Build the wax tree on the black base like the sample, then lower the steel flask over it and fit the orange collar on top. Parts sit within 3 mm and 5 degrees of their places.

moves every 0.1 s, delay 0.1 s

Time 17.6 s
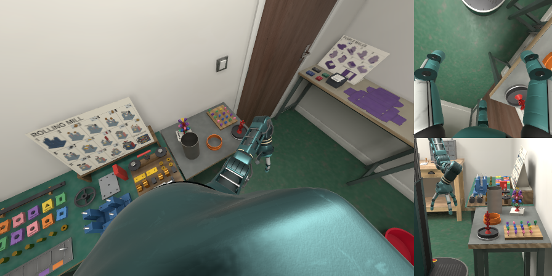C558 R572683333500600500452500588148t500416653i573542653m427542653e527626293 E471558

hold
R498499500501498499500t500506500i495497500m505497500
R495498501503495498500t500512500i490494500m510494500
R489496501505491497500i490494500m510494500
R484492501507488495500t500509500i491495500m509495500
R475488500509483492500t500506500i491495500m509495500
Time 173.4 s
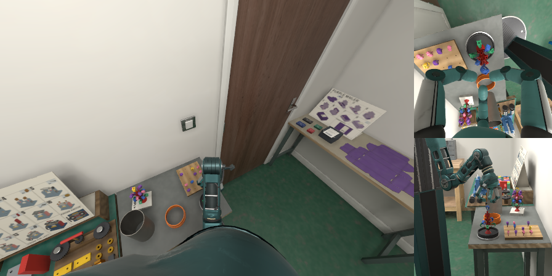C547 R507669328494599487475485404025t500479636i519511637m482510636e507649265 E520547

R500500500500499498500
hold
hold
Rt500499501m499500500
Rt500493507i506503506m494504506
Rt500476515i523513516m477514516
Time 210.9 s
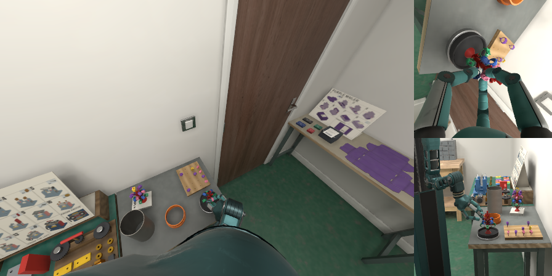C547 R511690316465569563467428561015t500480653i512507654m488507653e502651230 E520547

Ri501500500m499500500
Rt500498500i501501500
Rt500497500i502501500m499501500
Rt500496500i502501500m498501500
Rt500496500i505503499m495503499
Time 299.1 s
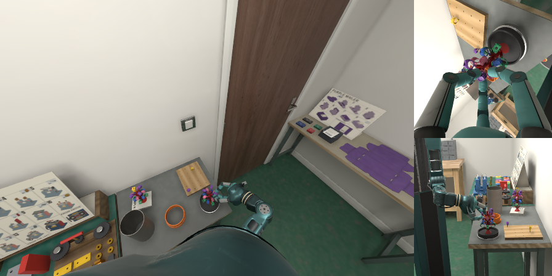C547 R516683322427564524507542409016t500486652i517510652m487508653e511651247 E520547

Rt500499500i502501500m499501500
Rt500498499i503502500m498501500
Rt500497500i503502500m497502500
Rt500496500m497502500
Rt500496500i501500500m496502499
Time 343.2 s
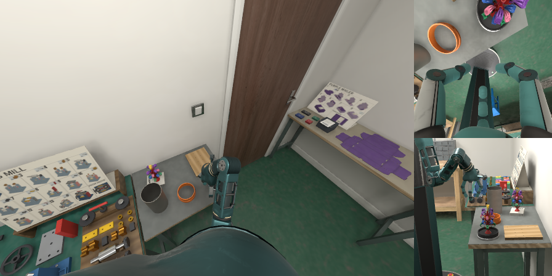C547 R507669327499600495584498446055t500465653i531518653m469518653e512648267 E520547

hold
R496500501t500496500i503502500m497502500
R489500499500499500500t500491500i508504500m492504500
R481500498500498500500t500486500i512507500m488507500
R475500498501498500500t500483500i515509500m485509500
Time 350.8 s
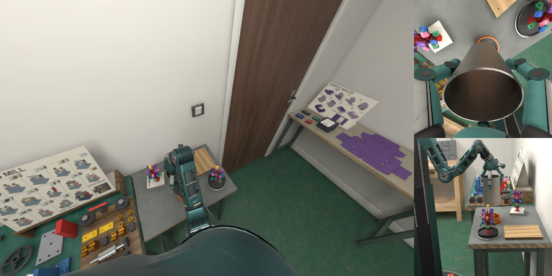C547 R469660337499600501576501435094t500445652i548527652m451528652e496644275 E520547

R543473517500511499500i459478487m541478488
R543473517500511500500i459478487m541478488
R543475517500511500500i459478487m541478488
R544476517500511499500i459478487m541478488
R543479517500511499500i459478487m541478488
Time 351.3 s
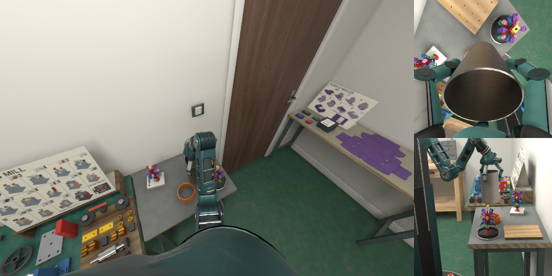C547 R491648347500600501562501421094t500445652i548527652m451528652e503639286 E520547

R543481517500510499500i459478487m541478488
R539486515500509500500i459478487m541478488
R535490514500508500500i459478487m541478488
R529494511500506500500i459478487m541479488
R524496509500505500500i459478487m541479488
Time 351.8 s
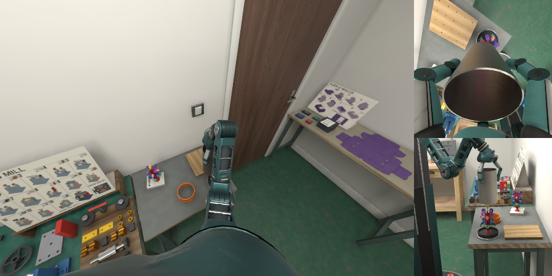C547 R511642355500600500548501412094t500445652i548527652m451528652e513633294 E520547

R517498506500504500500i459479487m541479488
R512498504500503500500i459479487m541479488
R507497501i459479487m541479488
R502497500i459479487m541479488
Ri459479487m541479488
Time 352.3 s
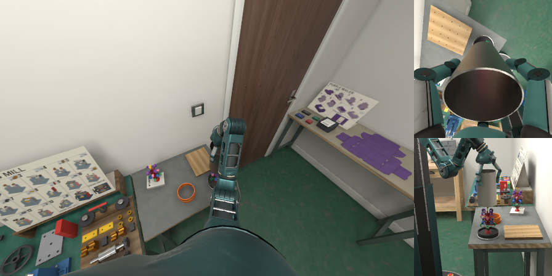C547 R518642358499600500543500410094t500445652i548527652m451528652e517631296 E520547

R499497499i459479487m541479488
Ri459479487m541479488
Ri459479487m541479488
Ri459479487m542479488
Ri459479487m542479488
Ri459479487m542479488
Ri459479487m542479488
Ri459479487m542479488
R499496498i459479487m542479488
Ri459479487m542479488
Ri459479487m542479488
Ri459479487m542479488
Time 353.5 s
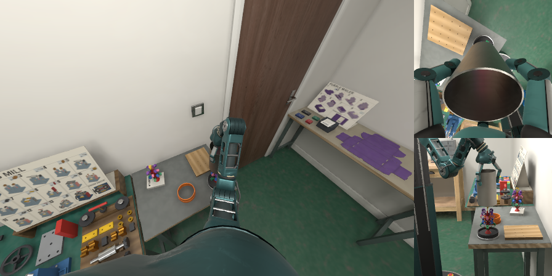C547 R518642358500600500543500410094t500445652i548528652m451528652e517631296 E520547

Ri458479487m542479488
R500499499i458479487m542480488
R501503499i458479487m542480488
R501507499i458479487m542480488
R500510499i458479487m542480488
R500514499i458479487m542480488
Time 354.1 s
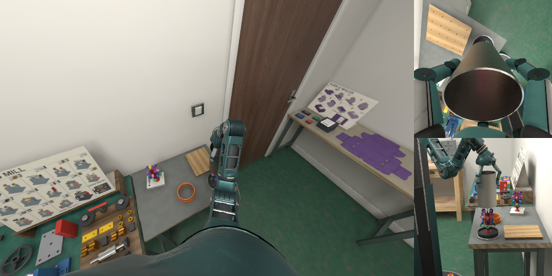C547 R518645358500600500543500410094t500445652i548527652m451528652e517633294 E520547

R500518499i458480487m542480488
R500521499i458480487m542480488
R500523499i458480487m542480488
R500526498i458480487m542480488
R500527498i458480487m542480488
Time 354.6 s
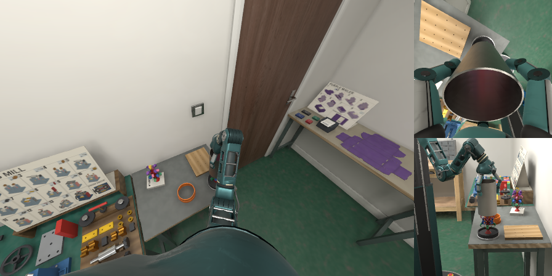C547 R518656358500600500543500410094t500445652i548527652m451528652e516637289 E520547

R500527499i458480487m542480488
R500526499i458480487m542480488
R500525499i458480487m542480488
R500523499i458480487m542480488
R500520499i458480487m542480488
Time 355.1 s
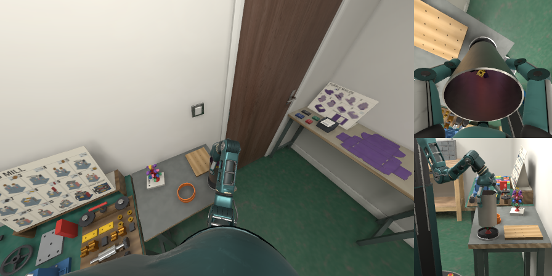C547 R518672358500600500543500410094t500445652i548527652m451528652e514641283 E520547

R499516499i458480487m542480488
R499513499i458480487m542480488
R500510499i458480487m542480488
R500507499i458480487m542480488
R500504499i458480487m542480488
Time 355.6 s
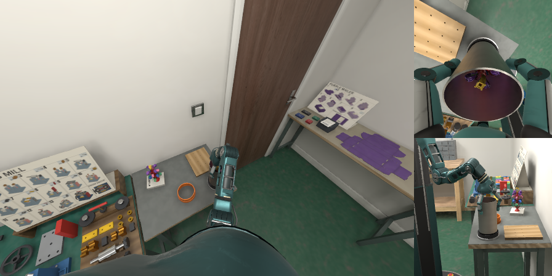C547 R518681357500600500543500410094t500445652i548527652m451528652e514643279 E520547

R500503500i458480487m542481488
R500502500i458480487m542481488
R500503499i458480487m542481488
R500503499i458480487m542481488
R500502499i458480487m542481488
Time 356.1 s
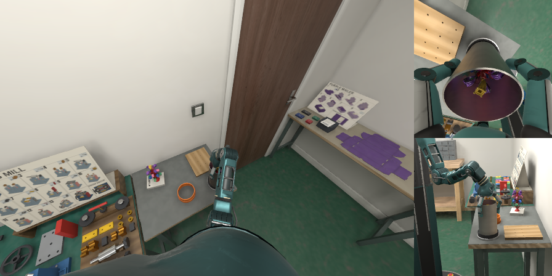C547 R518684358500600500543500410094t500445652i548527652m451528652e514643279 E520547

Ri458480487m542481488
Ri458480487m543481488
Ri458480487m542481488
Ri458480487m543481488
Ri458480487m543481488
Ri458480487m543481488
Ri458480487m543481488
Ri458480487m543481488
R500501499t500515499i477490497m523490497
Rt500501500i500500501m500500501
Rt500499500i501500500m499500500
Rt500499500i501501500m499501500
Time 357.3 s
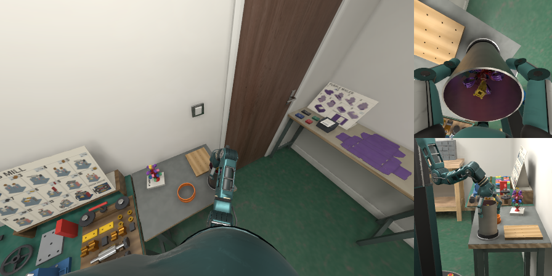C547 R518684358500600500543500410097t500443652i549528653m450529653e514643279 E520547

Rt500499500i501501500m499501500
Rt500498500i502501500m498501500
Rt500492500i507504500m493504500
Rt500487500i509505500m491505500
Rt500491500m493504500
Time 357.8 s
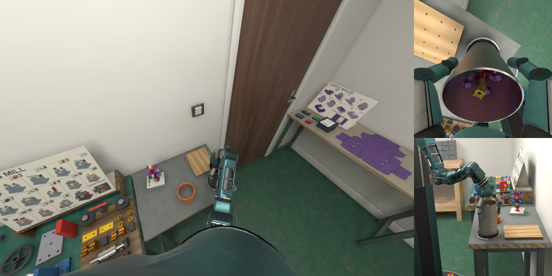C547 R518685358500600500543500410108t500437652i553531653m446531653e514643279 E520547

Rt500496500
Rt500501500
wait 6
R500499500
R500496500
R500493500
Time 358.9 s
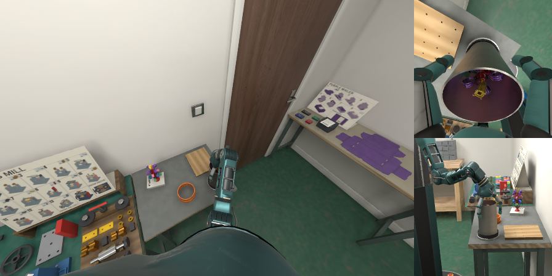C547 R518685358500600500543500410120t500432653i559534653m441534653e514643279 E520547

R500488500
R500484500
R500480500
R500478500
R500477501
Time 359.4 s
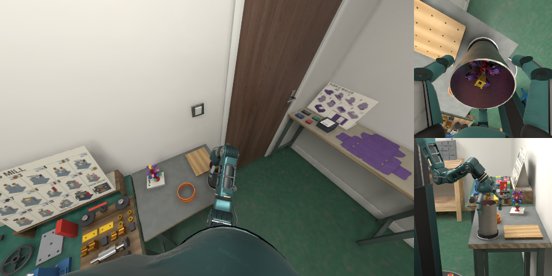C547 R518678358500600500543500410120t500432653i559534653m441534653e514642280 E520547

R500477501
R499478499
R496479497499500499500
R490484491499500498500
R483491484499499497500
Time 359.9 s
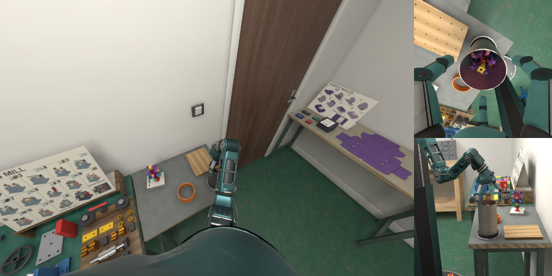C547 R517667357500600500543500410120t500432653i559534653m441534653e514640284 E520547

R476499476499498496500
R469504471499498495500
R463510469499498496500
R459516471499496498500
R458525478499493500500
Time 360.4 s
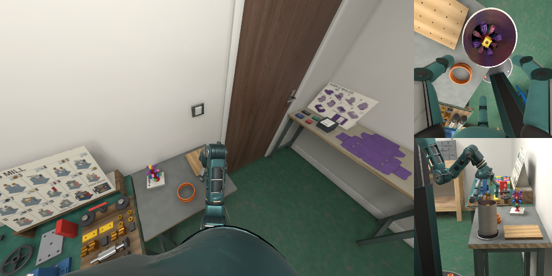C547 R504666345507600499546496411120t500432653i559534653m441534653e507645276 E520547

R459533486499490502500
R460539493499489504500
R461542497500488504500
R464541499501489504500
R467537499501489504500
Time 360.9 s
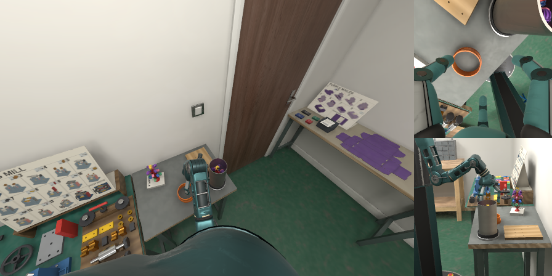C547 R483683338505600499560496420120t500432653i559534653m441534653e502649264 E520547

R474533500501490503500
R481529500500492503500
R489523500500496502500
R495517500
R499510500
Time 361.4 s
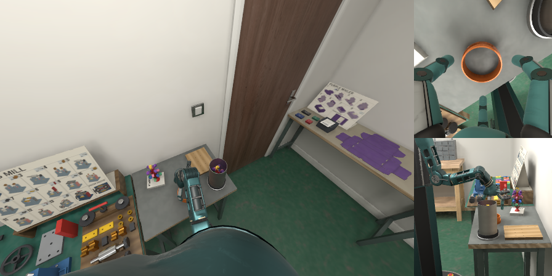C547 R471700338500600499571499430120t500432653i559534653m441534653e501649263 E520547

R500504500
hold
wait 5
R500500501
hold
hold
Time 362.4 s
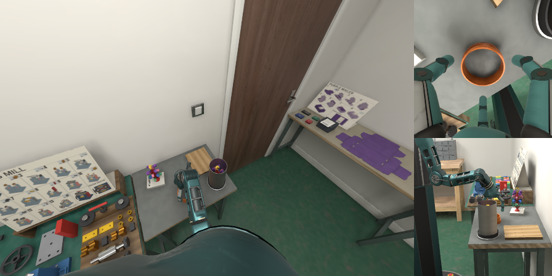C547 R471702338500600500571500430120t500432653i559534653m441534653e501649263 E520547

hold
R500506500500499500500t500503500i498499500m502499500
R500513499i497498500m503498500
R500519499t500510501i488493501m512493501
R500521499501500500500t500501500i498499500m502499500
R500518500t500506500i491495500m509495500
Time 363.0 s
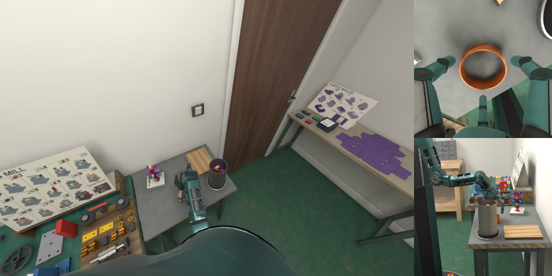C547 R471706338500600500572500430112t500436653i555532653m444532653e501649263 E520547

R500513500t500497499i504503499m496502499
hold
R500502500
hold
hold
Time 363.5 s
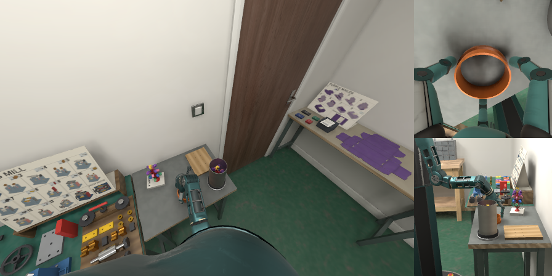C547 R471712338500600501572500430111t500436652i555532652m445532652e501649262 E520547

Rt500506500i497498500m503499500
Rt500508500i495497500m504497500
hold
Rt500502500i495497500m505497500
Ri495497500m504497500
Ri499500500m501500500
Rt500502500
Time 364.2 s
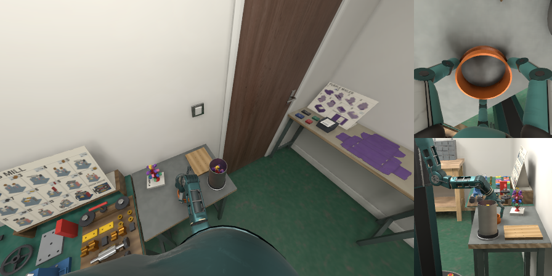C547 R471712338500600501572500430101t500442652i551529652m449530652e501649262 E520547

Rt500503500
Rt500504500
Rt500503500i494496500m506496500
Rt500511500i483490499m517490499
Rt500519498i473484496m527484496
Rt500521497i472484495m528484495
Ri472484495
hold
Rt500520498
Rm528484496
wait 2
R500498500
R500496500
R500492500
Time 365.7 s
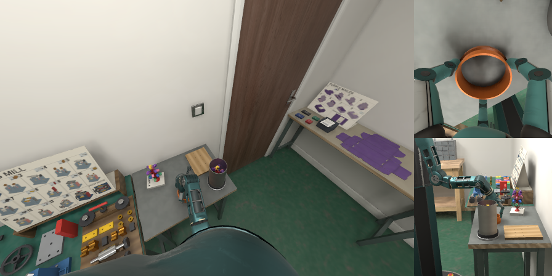C547 R471712338500600501572500430096t500445652i549528652m450529652e501649262 E520547

R500488500
R501483500
R502478500
R506472502500501500500
R511467504501503501500
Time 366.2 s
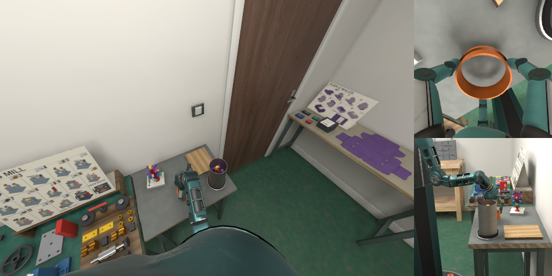C547 R471704338500600501572501430096t500445652i549528652m450529652e501649262 E520547

R517462505502505501500
R521458505502505501500
R523454505501505500500
R523452505501505500500
R523452506501505499500
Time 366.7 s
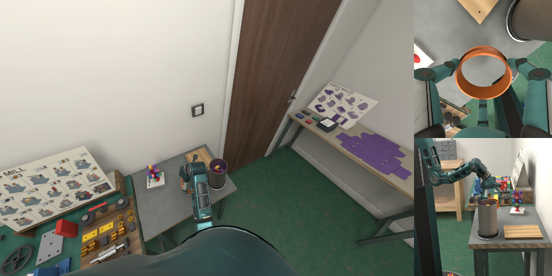C547 R480682341498600504566504425096t500445652i549528652m450529652e503649264 E520547

R524454507500506499500
R529457510500506499500
R534463514499506500500
R539474518498505500500
R542485521498505500500
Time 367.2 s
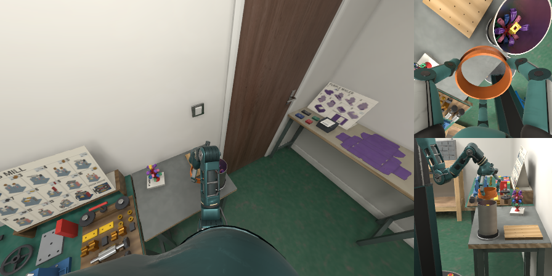C547 R495661346499600504558504419096t500445652i549528652m450529652e506645275 E520547

R540495521498504499500
R536500520498503499500
R529502516498503499500
R524502513499503500500
R517502510
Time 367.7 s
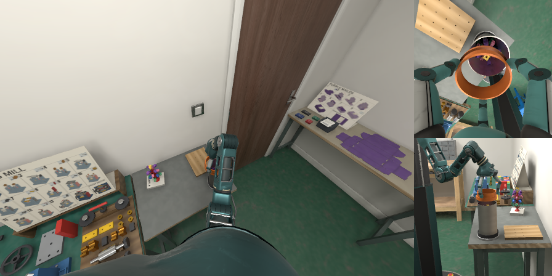C547 R514659355500600500552500415096t500445652i549528652m450529652e513639286 E520547

R512501507500501500500
R506500503
hold
hold
R500500500
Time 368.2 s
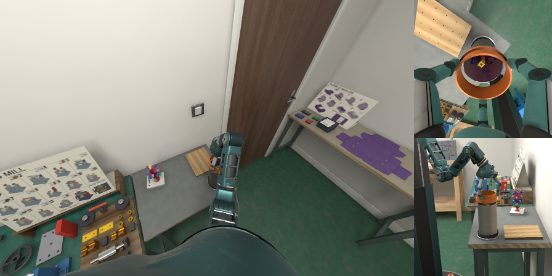C547 R518660358500600500551500414096t500445652i549528652m450529652e516638288 E520547

hold
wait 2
R500502501
R499505501
R499507501
R500507500i472485495m528485495
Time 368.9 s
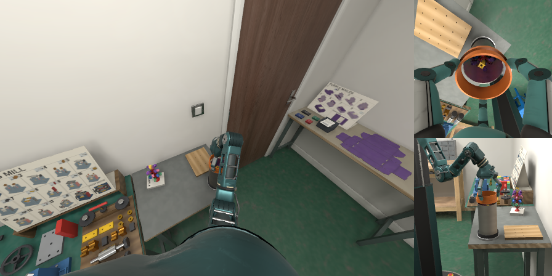C547 R518661358500600500551500414096t500445652i549528652m450529652e516638288 E520547

R500507500i472485495m528485495
R500507500i472485495m528485495
R500506500i472485495m528485495
R500506500i472485495m528485495
R500506500i472485495m528485495
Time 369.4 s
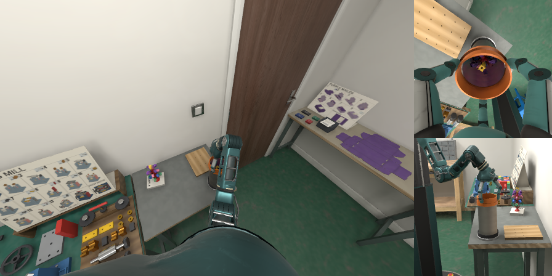C547 R518665358500600500551500414096t500445652i549528652m450529652e515639286 E520547

R500506500i472485495m528485495
Ri472485495m528485495
Ri472485495m528485495
Rm528485496
Rm528485496
R500501500i472485495m528485495
Ri472485495m528485495
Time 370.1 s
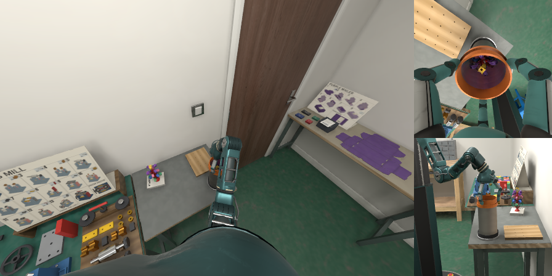C547 R518667358500600501551501414096t500445652i549528652m450529652e515639286 E520547

Ri472485495m528485495
Rm528485496
Rt500515499i479489498m522489498
Rt500505500i493496500m507496500
Rt500499500i501500500m499500500
Rt500499500i501501500m499501500
Rt500498500i501501500m499501500
Rt500498500i502501500m498501500
Rt500493500i504503500m496503500
Rt500489500i509505500m491505500
Rt500485500i513507500m487507500
Rt500486500i513508500m487508500
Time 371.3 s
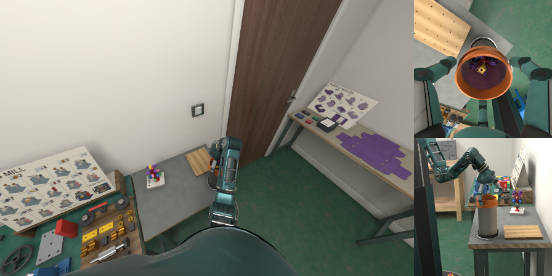C547 R518667358500600500551500414120t500432653i559534653m440534653e515639285 E520547

Rt500490500m492505500
Rt500494500
Rt500498500
hold
hold
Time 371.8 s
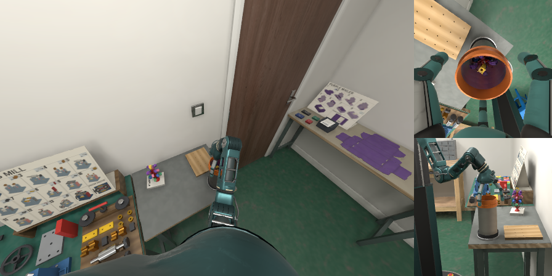C547 R518667358500600500551500414141t500421653i568539652m432539652e515639285 E520547

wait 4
R500499500
R500498500
R500494500
R500491500
R500486500
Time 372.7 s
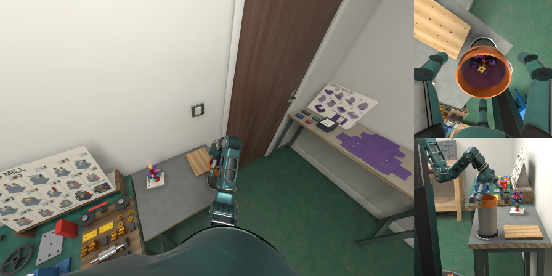C547 R518665358500600500551500414141t500421652i568539652m432539652e515639286 E520547

R500482500
R500478500
R500477498501500500500
R499478491504500499500
R498479484507500499500
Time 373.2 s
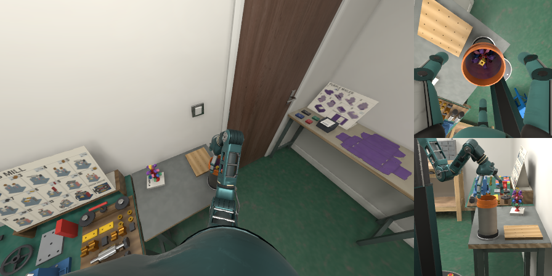C547 R518655358500600502551501414141t500421652i568539652m432539652e516637289 E520547

R498479477508500499500
R498478474509500499500
R498480475508500499500
R498484480507500500500
R498489486505500500500
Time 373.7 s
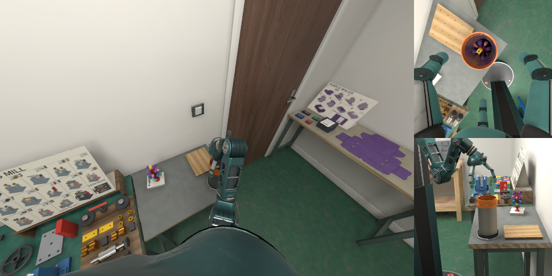C547 R517645347502599517551514415141t500421652i568539652m432539653e515641283 E520547

R499493491503500500500
R500496495
R500498499
hold
hold
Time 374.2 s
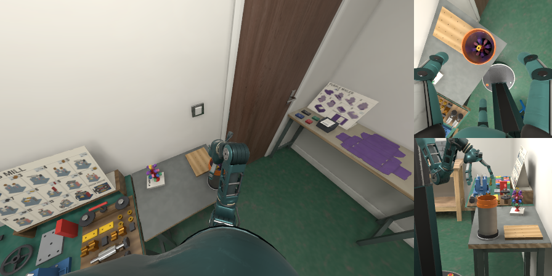C547 R516642343502598521551517416141t500421652i568539652m432539653e515643280 E520547

R500500500
hold
hold
hold
hold
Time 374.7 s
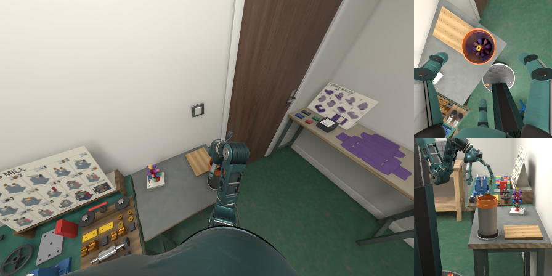C547 R516642343502598521551517416141t500421652i568539652m432539653e515642280 E520547

hold
hold
hold
hold
hold
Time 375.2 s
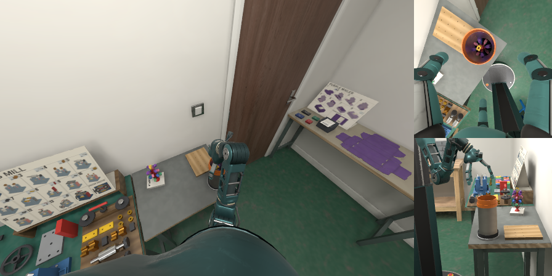C547 R516642343502598521551517416141t500421652i568539652m432539653e515642280 E520547

done
